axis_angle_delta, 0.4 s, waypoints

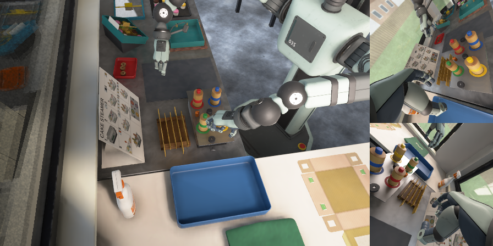R 603 -223 199, -1 0 -100, 60 80 -1, 24, tips 13 14 90, 14 65 91, 6 36 62, -8 34 55. L 600 130 230, 0 0 -100, -47 88 0, 50, tips 12 -8 104, 20 -71 106, 5 -71 105, -9 -34 55. Base. Camera 968 436 929, -33 -46 -82, -84 54 4

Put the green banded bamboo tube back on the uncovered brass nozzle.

done
